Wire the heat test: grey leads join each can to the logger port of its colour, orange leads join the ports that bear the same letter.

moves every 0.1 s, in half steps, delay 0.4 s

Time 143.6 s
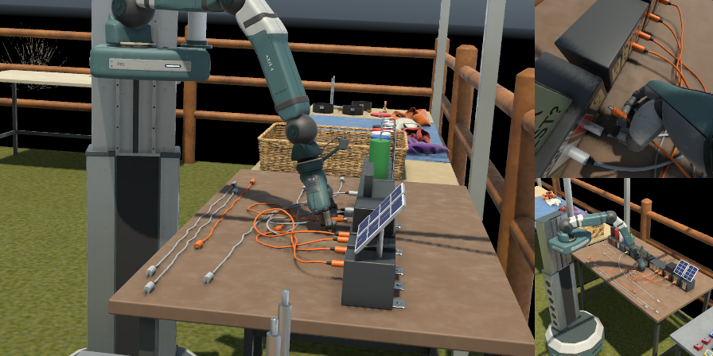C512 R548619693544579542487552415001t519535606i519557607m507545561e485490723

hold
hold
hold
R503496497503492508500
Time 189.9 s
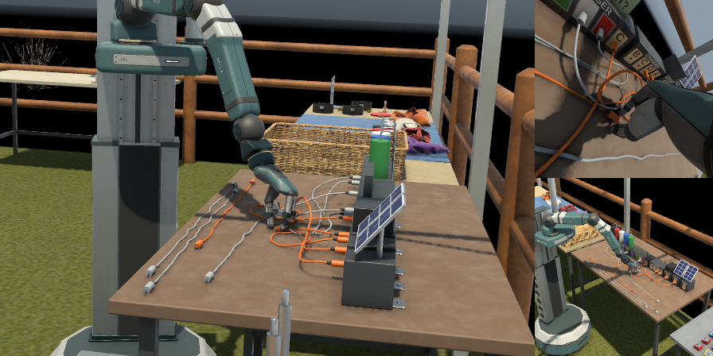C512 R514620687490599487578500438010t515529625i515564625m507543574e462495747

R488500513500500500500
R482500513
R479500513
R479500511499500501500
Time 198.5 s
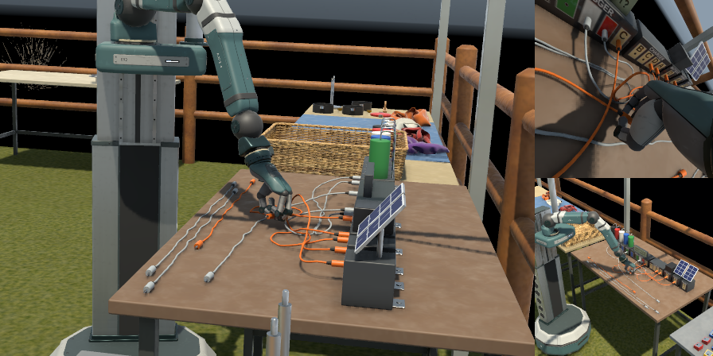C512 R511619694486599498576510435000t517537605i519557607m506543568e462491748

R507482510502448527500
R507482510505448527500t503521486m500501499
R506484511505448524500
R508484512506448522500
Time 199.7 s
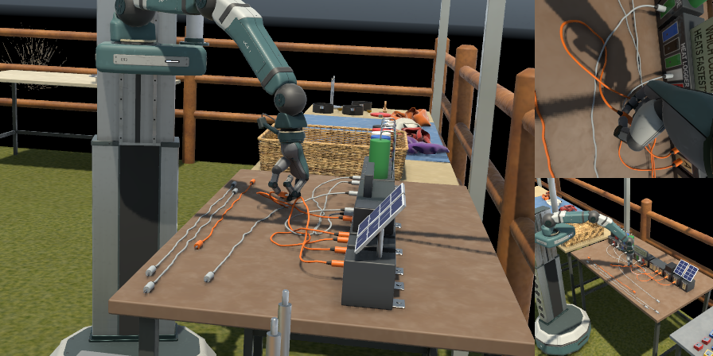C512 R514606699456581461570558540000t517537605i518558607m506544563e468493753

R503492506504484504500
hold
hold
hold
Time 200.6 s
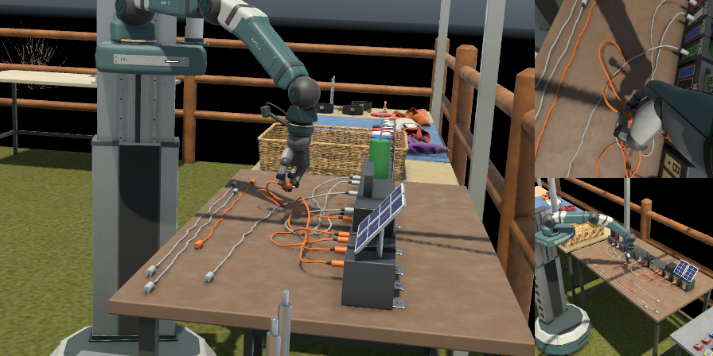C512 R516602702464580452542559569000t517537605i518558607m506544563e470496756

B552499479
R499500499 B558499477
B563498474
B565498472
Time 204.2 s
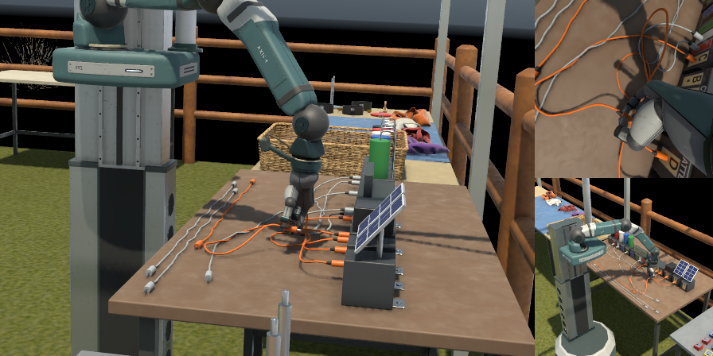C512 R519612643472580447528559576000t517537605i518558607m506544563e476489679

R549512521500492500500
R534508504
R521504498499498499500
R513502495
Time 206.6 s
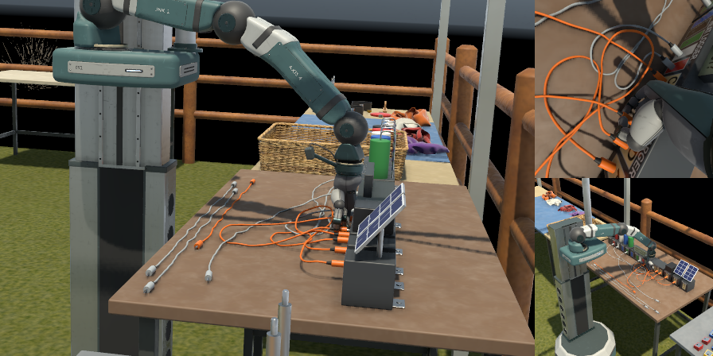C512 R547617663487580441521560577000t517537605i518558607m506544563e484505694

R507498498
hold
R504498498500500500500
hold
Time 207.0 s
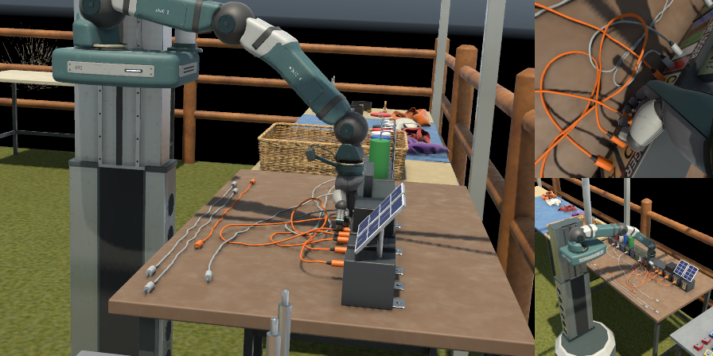C512 R548618662491579440521561577000t517537605i518558607m506544563e484505695

R506496500
R510496498498498496500
R511494497497496492500
R514492497495494490500
R517492497495490487500
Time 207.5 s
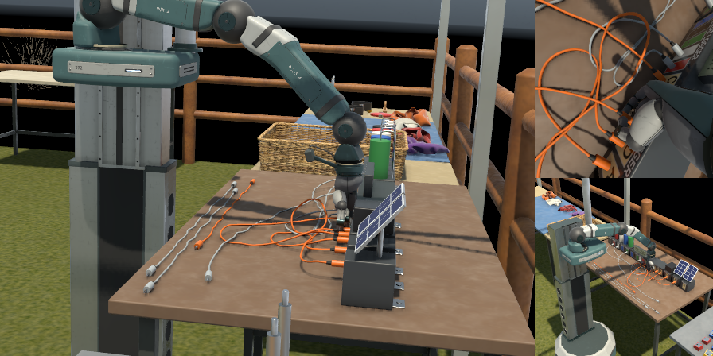C512 R549618662493579439521561577000t517537605i518558607m506544563e484505695

R515492495494490486500i505478485m500501499
R515490495491488483500
R518488495489486482500
R518488495491488483500
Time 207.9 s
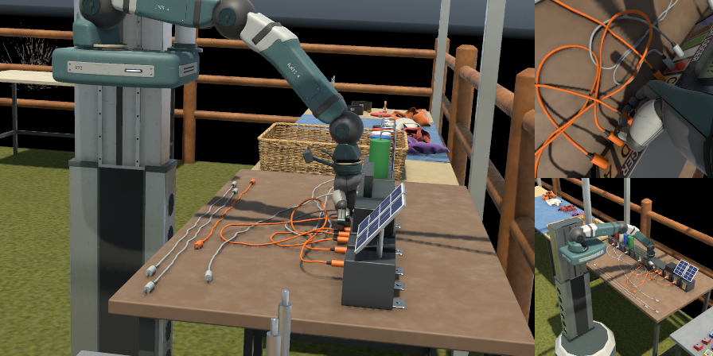C512 R550617662498578438521561576000t518537605i518558607m506544563e484502695

R518488495
hold
hold
R508494497t501513493i502485491
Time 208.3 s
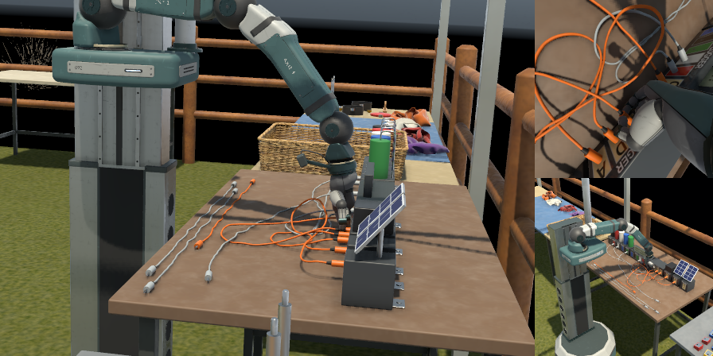C512 R551617662512574434520563575000t518538604i519558608m506545562e484496695

R500498500500502500500t500502499i500497499
R497500500t500498500i499501500
R499498501t500497500i499503500
R492486512500498500500t500494500i499506499m500499502
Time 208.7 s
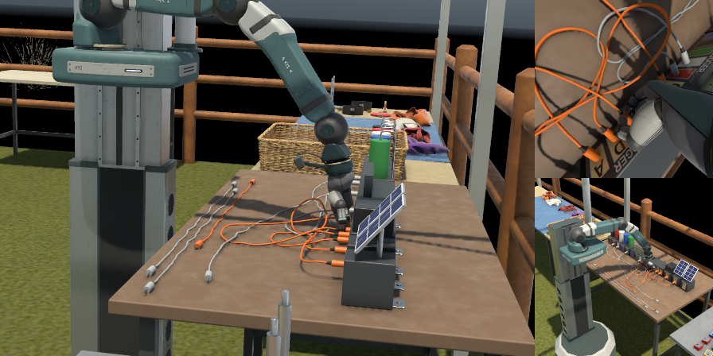C512 R551617662517572433520564574000t518538604i519558608m506545562e484494695

R484474523t500493501i499506499m500499506
R473460532503506497500t500496501i499504499
R463452534504518493500i500501500m500500506
R454452531508532488500t500500501i500499500m500500506
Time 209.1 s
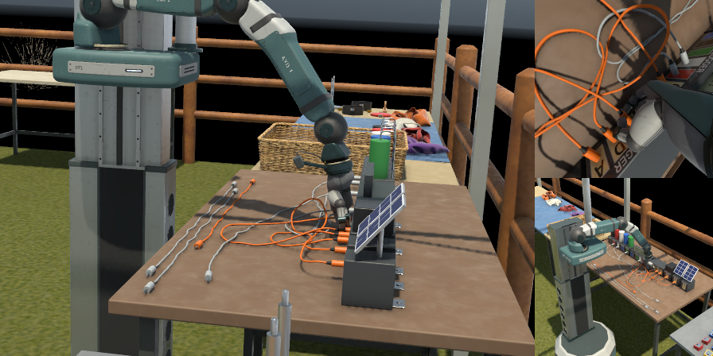C512 R551617662516573433520564574004t518534605i519561609m506545562e484494695

R449458526511544485500m500499505
R447470525514550483500
R447484525514550483500
R449492526516548482500m500500501
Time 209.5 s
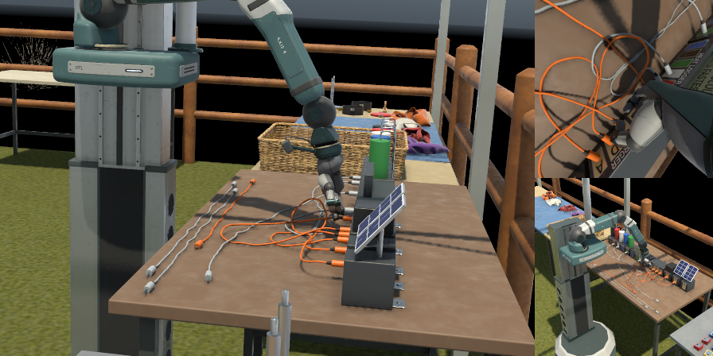C512 R544608669514573433529561573011t518529606i518566607m506544570e483481698

R451494526516548482500
R451496526518548481500
R451498526519548480500
R453498524519548480500
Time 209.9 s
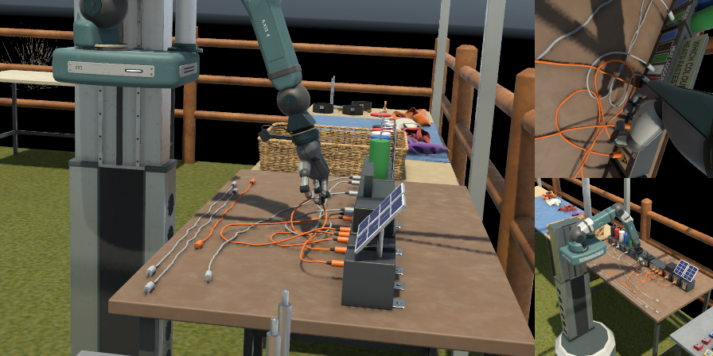C512 R532602675500579439562548562010t518529606i518565607m506543574e480468699

R450498524521546481500
R449498526521546481500
R446498529522544479500
R440500529523544478500
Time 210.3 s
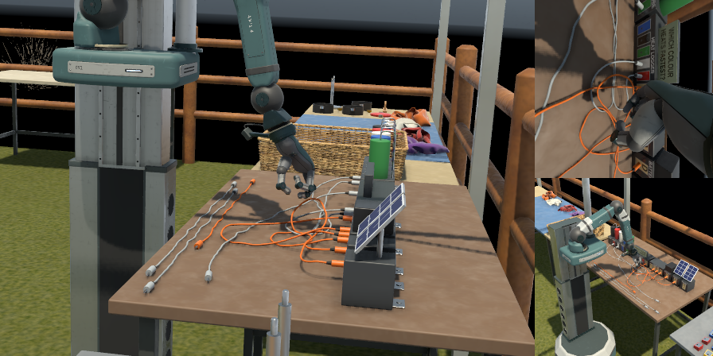C512 R521602681492587452587530540010t518529607i518565607m506543574e477462700

R439500530523542481500
R447500527519530485500
R460500520512520490500
R479500511505510494500
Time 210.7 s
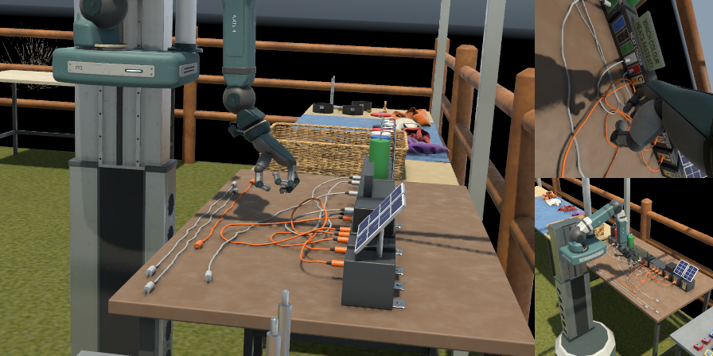C512 R509602688493595470599511511010t518529607i518565607m506543574e476460700

R494500503
hold
hold
B503500500
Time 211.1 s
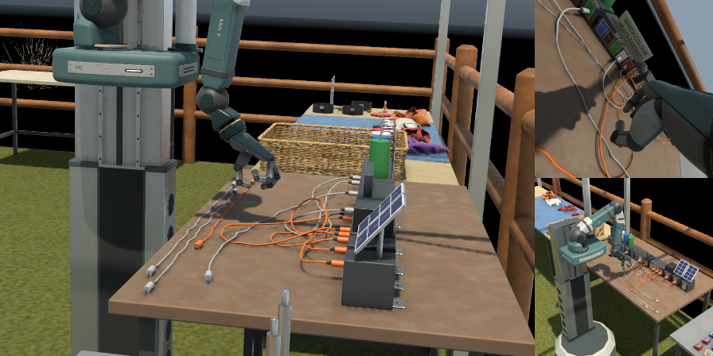C512 R499602693498599483600500491010t518529607i518565607m506543574e477461699

B509500500
B518500500
B528500500
B538500501
B546500501
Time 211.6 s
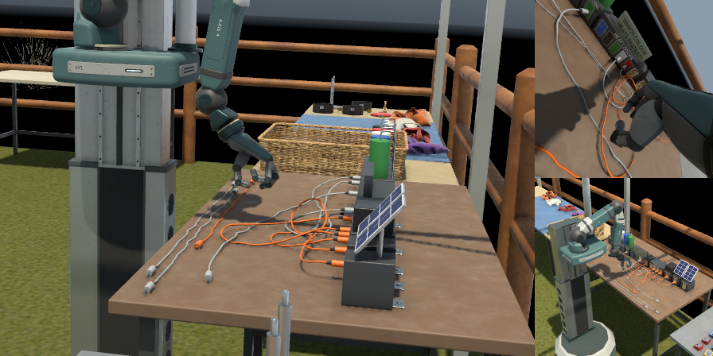C512 R499602693498599483600500490010t518529607i518565607m506543574e477461699

B552500501
B558500500
B563500500
B566500500
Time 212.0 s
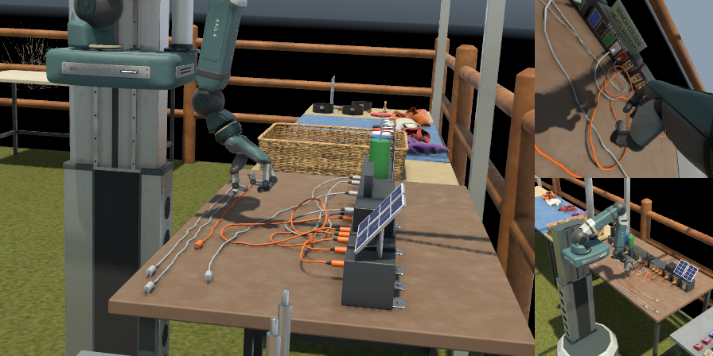C512 R498602682498599483600500491010t518529607i518565607m506543574e475461687

B568500501
B568500501
B567500501
B564500500
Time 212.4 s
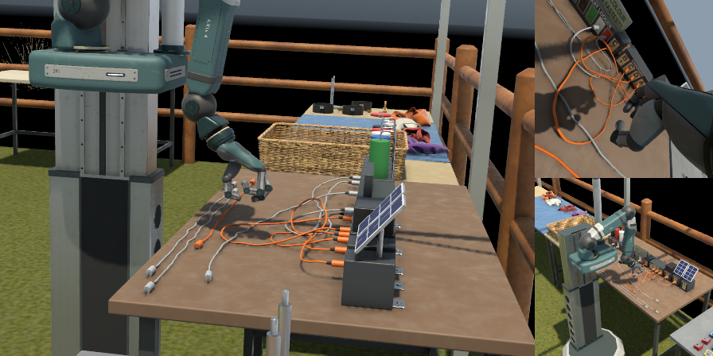C512 R495602657498599483600500491010t518529607i518565607m506543574e472461663

B560500500
B555500500
R499500501 B548500501
B540500501
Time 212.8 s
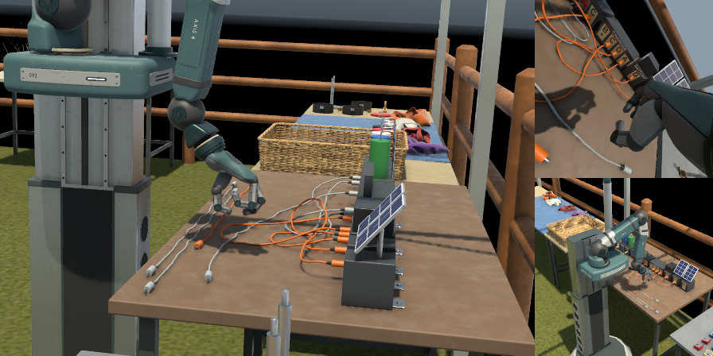C512 R491602628498599483600500491010t518529607i518565607m506543574e469461634

B532500500
B523500500
B513500500
hold
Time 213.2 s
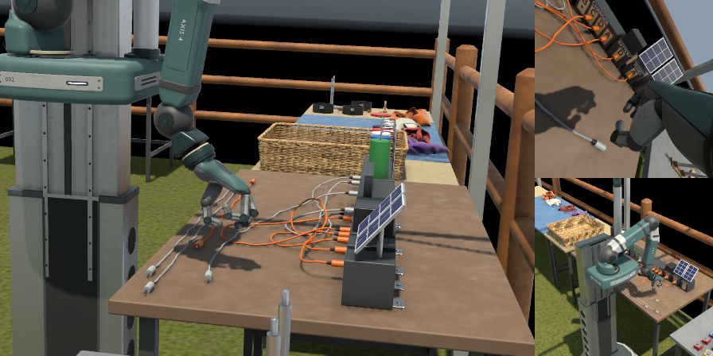C512 R488602603498599483600500491010t518529607i518565607m506543574e466461609

hold
hold
hold
hold
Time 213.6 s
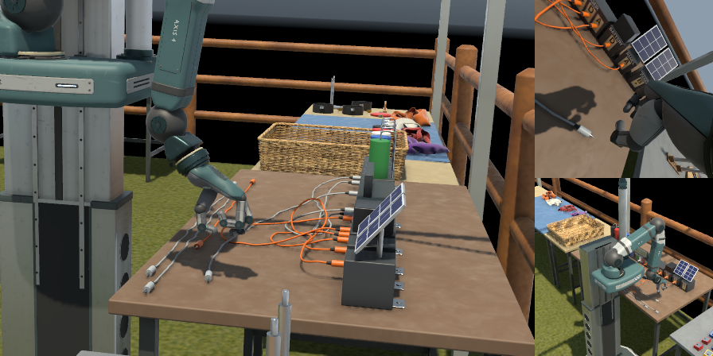C512 R487602593498599483600500491010t518529607i518565607m506543574e464461599

hold
hold
R494514503
R487532505
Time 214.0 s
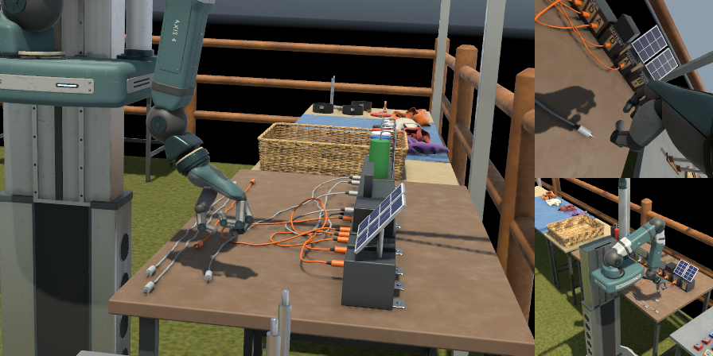C512 R487602593498599483600500491010t518529607i518565607m506543574e464461599

R483546509500498500500
R479554511
R479554511
R481546509
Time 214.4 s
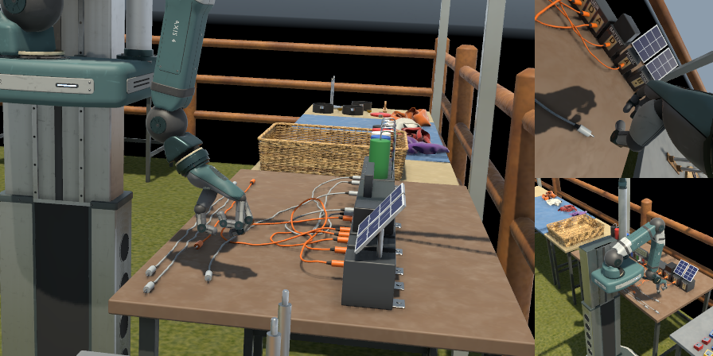C512 R486603593498599483600500491010t518529607i518565607m506543574e465462599

R488532508
R493520504
R496512502
R496506502
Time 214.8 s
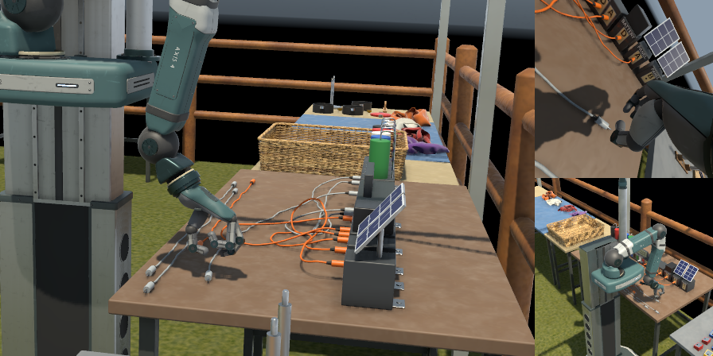C512 R482614595498599483600500492010t518529607i518565607m506543574e469474598

hold
hold
R500500500
hold
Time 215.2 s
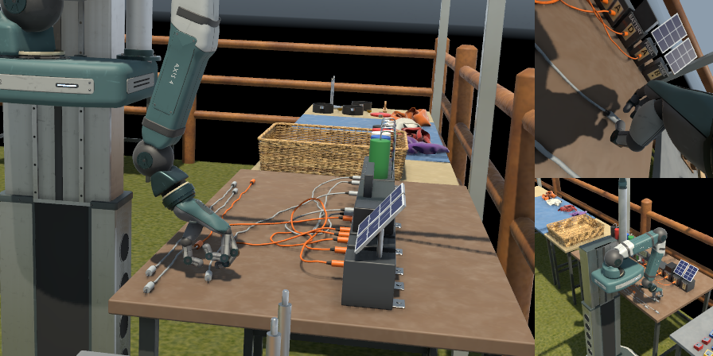C512 R480619596498599483600500492010t518529607i518565607m506543574e471481598

hold
hold
hold
R501500501
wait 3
R500506506500500500500
R500514511503500500500
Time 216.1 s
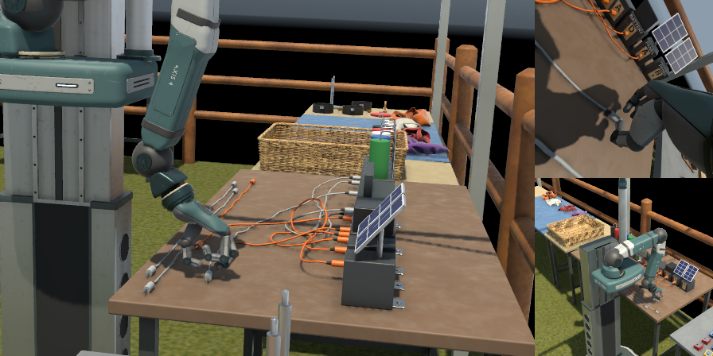C512 R480620596498599483600500492010t518529607i518565607m506543574e471481598

R500516511
R500518511
R500516508500498500500
R500514506
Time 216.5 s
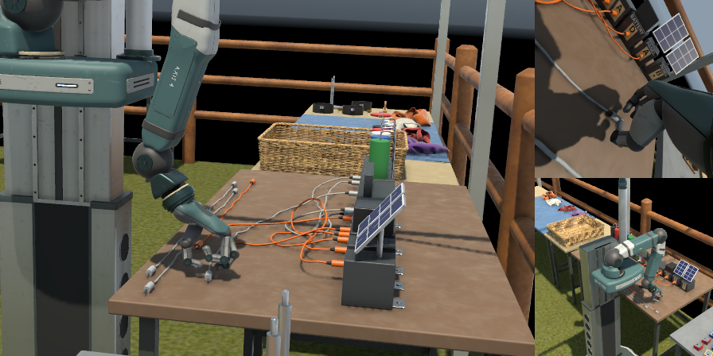C512 R480621597499599484600500492010t518529607i518565607m506543574e471481598

hold
hold
R500500500500500500500
hold
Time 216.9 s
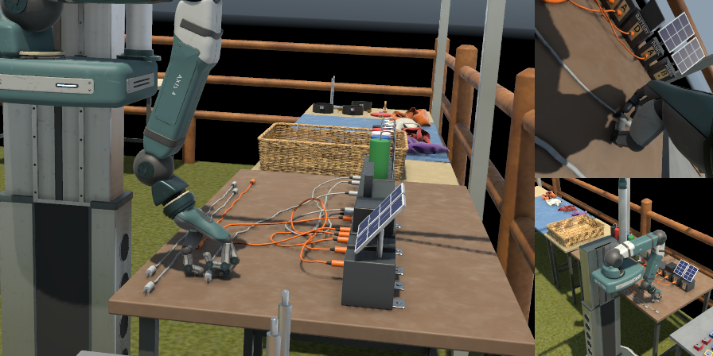C512 R481624599499599485600500493010t518529607i518565607m506543574e473485600

Rt500505500i500496501
R499502501
Ri500495501
R497504500i501495500
Rt500501500i501495500
Rt500501498i500497498
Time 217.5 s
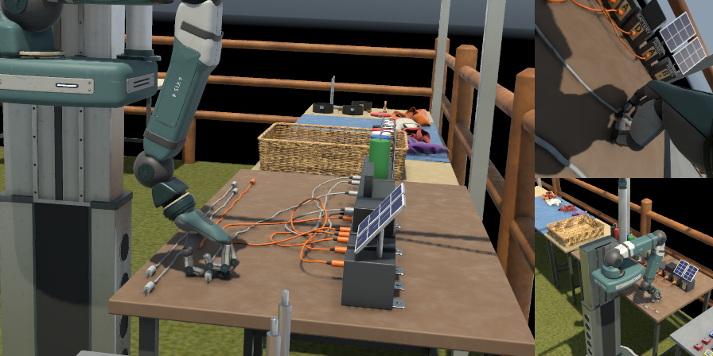C512 R481625599499599485600500493007t518531607i518563608m506543574e473486600

Rt501510493i502490494m500500497
Rt503519488i504483489
Rt503520488i504481488m500500497
R499496499t502520489i504480487m500500497
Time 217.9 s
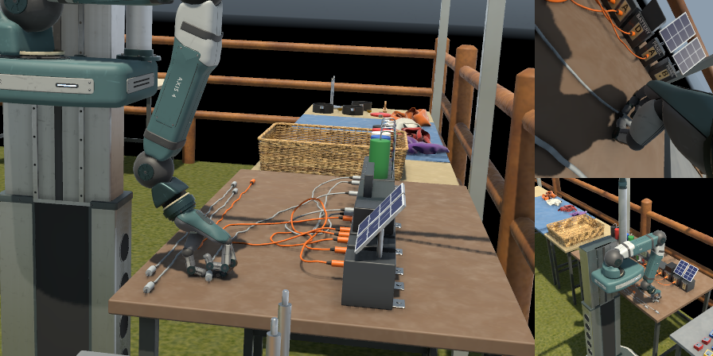C512 R481625600499599485600500493002t518534607i519559608m506543574e473486600

R499490499m500500497
R500474500499498501500t502518490i504481488m500500497
R503458503497494503500t502515492i503484490m500500497
R517444508493482510500t501511495i502487493m500500497
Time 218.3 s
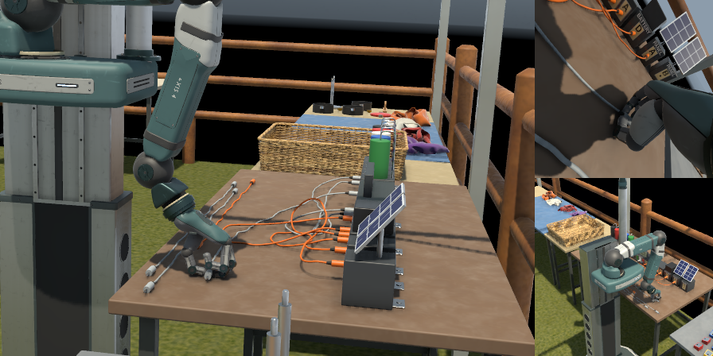C512 R480625600499599485600500493000t518536604i519557606m507543571e473487600

R530438514488468519500t501508497i502490495m500500497
R542440520485458525500t502510495i502488492m500500497
R547448522484452526500t502508496i500490493
R550456525484450526500t502510495i503488492m500501498
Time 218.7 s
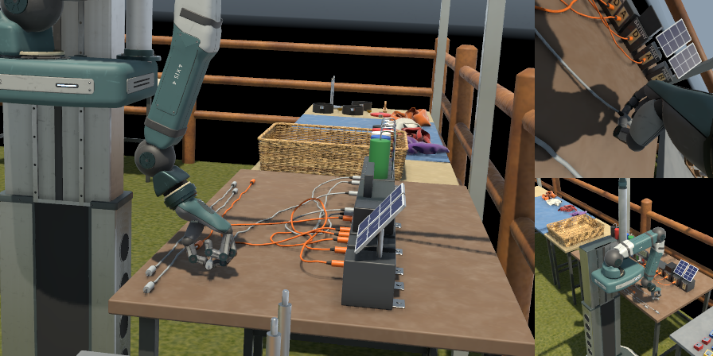C512 R481618600497599483600502497000t518536605i519557607m507543567e472481601

R549460527485450525500t501508496i502490494
R549462527487452523500m500501499
R548462525488452524500
R548462525488450524500
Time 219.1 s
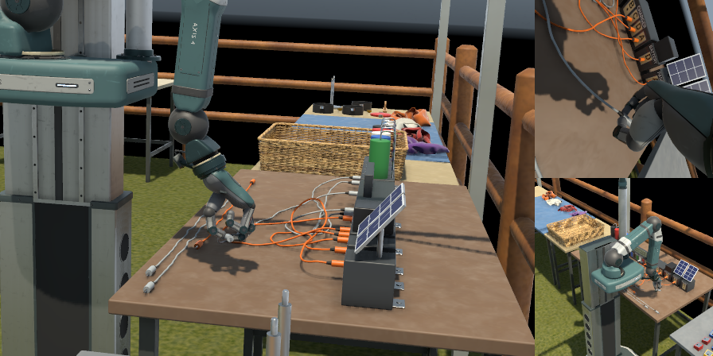C512 R490606603488594469594521528000t518536605i518557608m507544564e467463608

R548464525489448523500
R549462527491448524500t501511495i503488492
R552460526491450524500t501513494i503486491
R555456526494450524500t501511495i503488492
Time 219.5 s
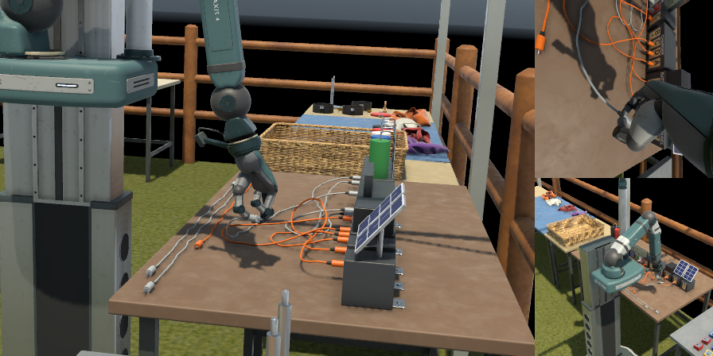C512 R500597608486588454572541556000t518535605i518557608m507545562e464455615

R555456526495452523500t501513494i503486491
R547462522496462516500t502515492i504484489
R533472517499476510500t502517491i504482487
R516484507500488506500
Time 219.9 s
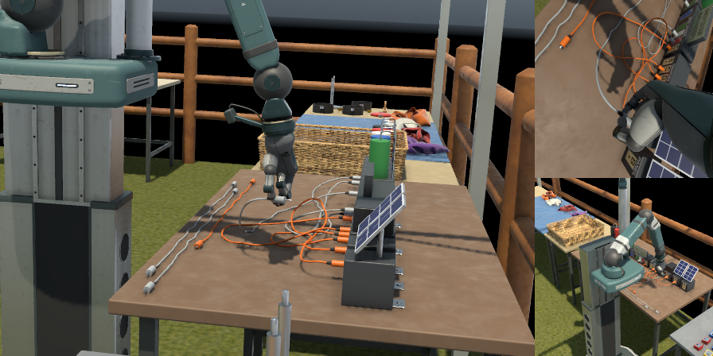C512 R512588613491582443537555575000t518536605i518557608m507545562e464453620

R504494501t501513494i503486490m500501499
Rt501508496i502489493
Rt501507497i502490494
hold
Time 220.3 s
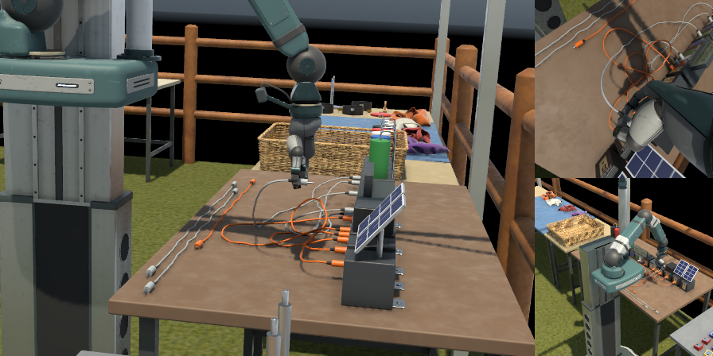C512 R521581618497580440511560579000t518536605i519557607m507545562e465455624

B495500500
B486500500
B476500500
R500500506i500490493m500499501 B467500500
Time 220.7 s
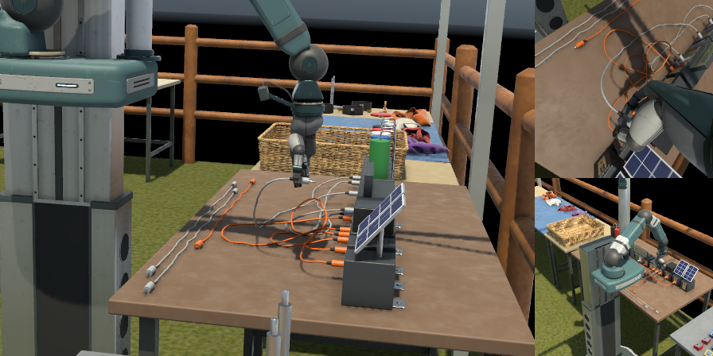C512 R521580618497580440510560580001t518535605i519557608m507546561e465455624

B459500500
R500500500500500500500 B451500500
B445500501
B440500501
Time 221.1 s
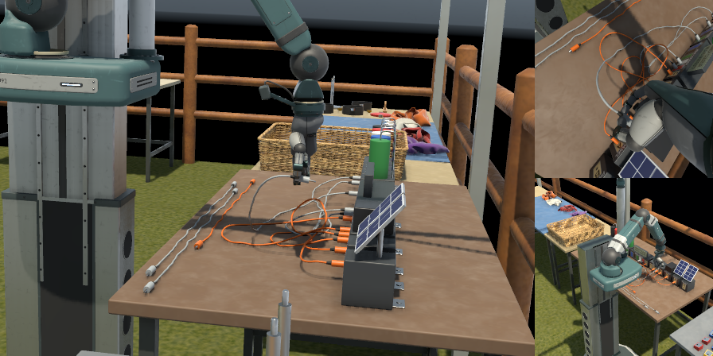C512 R522581625497580440511560580001t518535605i520557608m507546561e465455630

B436500501
B433500500
B431500500
B432500500
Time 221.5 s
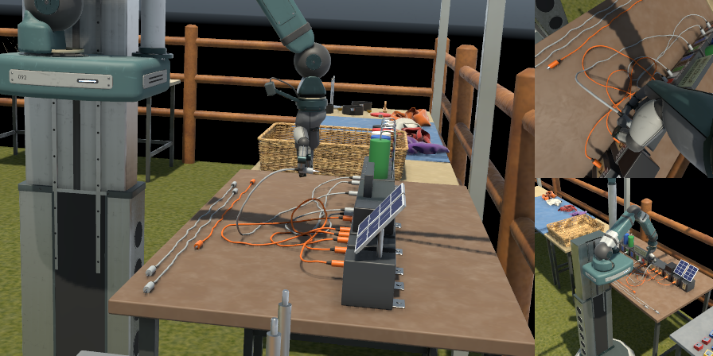C512 R525581647497580440510560580001t518535605i519557607m507545562e468455650

B433500501
B437500501
B441500500
B447500500
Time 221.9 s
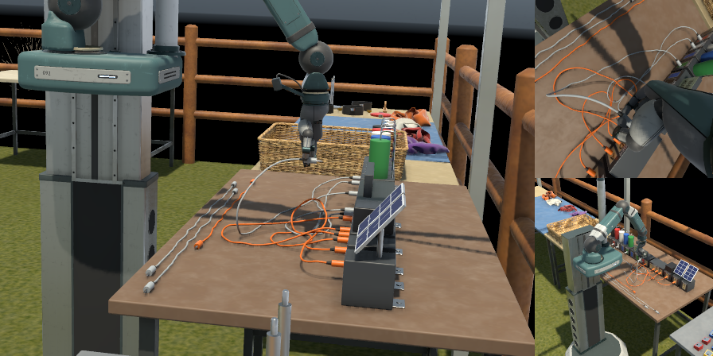C512 R529581677497580440510560580001t518535605i519557607m507545562e471455679

B454500500
R499500499 B462500500
B470500500
B479500501
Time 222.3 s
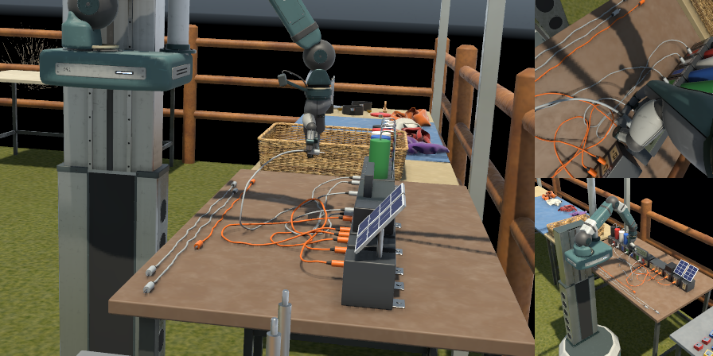C512 R532581704497580440510560579001t518535605i519557607m507545562e475455707

B489500501
hold
hold
hold
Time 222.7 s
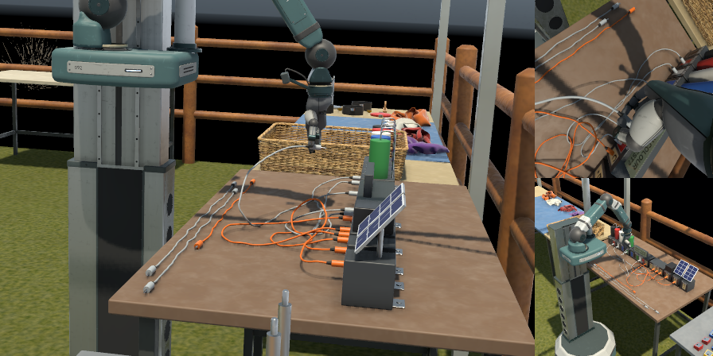C512 R534581719497580440510560579001t518535605i519557607m507545562e477455724

hold
hold
hold
hold
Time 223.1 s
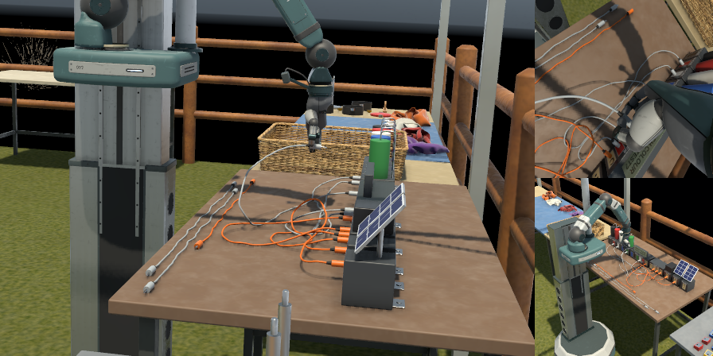C512 R534581721498580440510560580001t518535605i519557607m507545562e477455727

hold
R506520500
R511542500
R518562498
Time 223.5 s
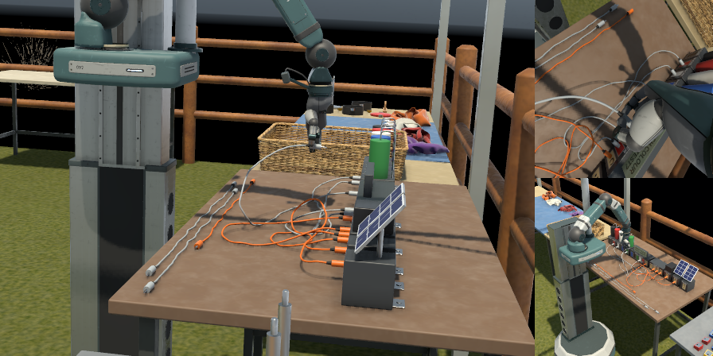C512 R534581721498580440510560580001t518535605i519557607m507545562e477455727

R523580499500502500500
R528600499t501509497i502489492
R535610497t502512495i503487490
R545600496t502514493i501484488
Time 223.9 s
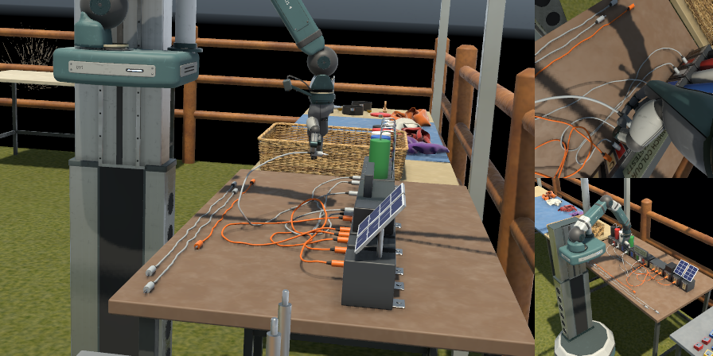C512 R535587721497580440510560580001t518535605i519557607m507545562e479459727

R552578494501502499500t503517491i500483487
R545546496t503519490i503481486
R532518495t503521489i504480484
R520504496500500497500t503520489
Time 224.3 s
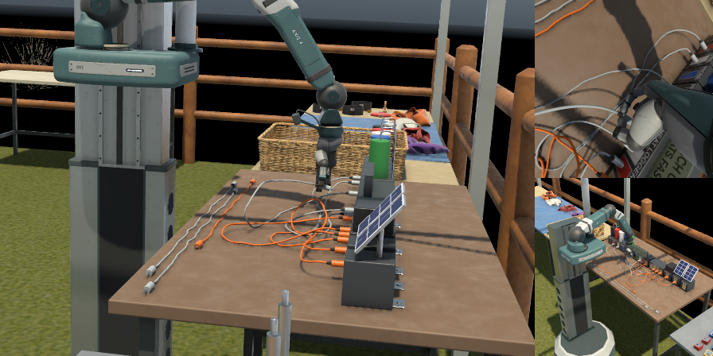C512 R542609720496580440511560579001t518535606i521556607m507545562e487479727

R510502498t503518490i505481485
Rt502514493i504484488m500501499
R500500500500500500500t501510496i503487491m500501498
R500498500t500507498i502490493m500501499
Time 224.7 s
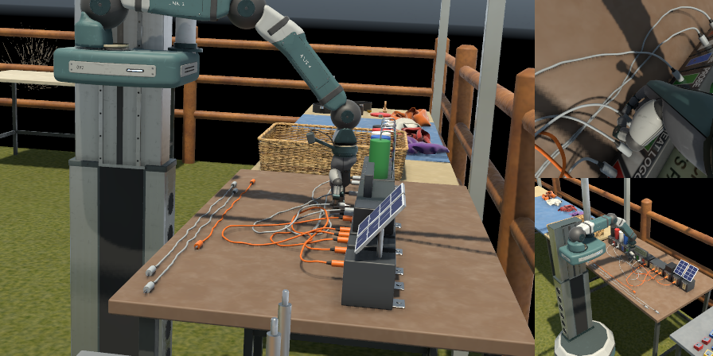C512 R551617719495580440512560579000t519536605i519557607m507545562e489497726

hold
Rm500500501
hold
hold
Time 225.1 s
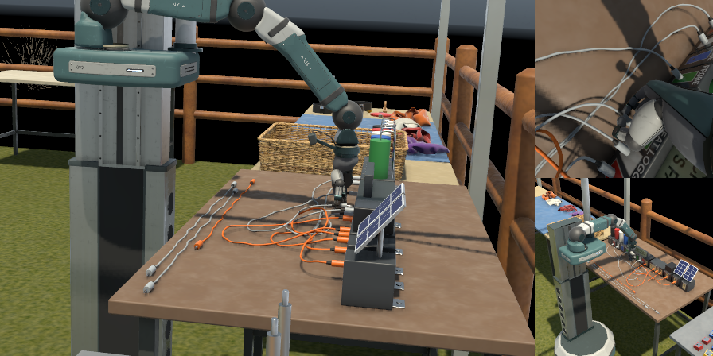C512 R552617719496580440512560579001t519535606i519557607m507546561e489498726

R506502500500500503500
R510502501499498504500
R510502501500498503500
R508500500
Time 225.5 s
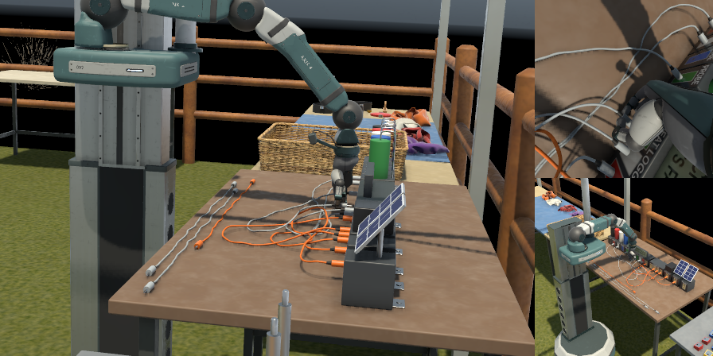C512 R552617719496580440512560579002t519534606i519557607m507546562e489498726

R506500500
R508498500
R510498498
R510500498
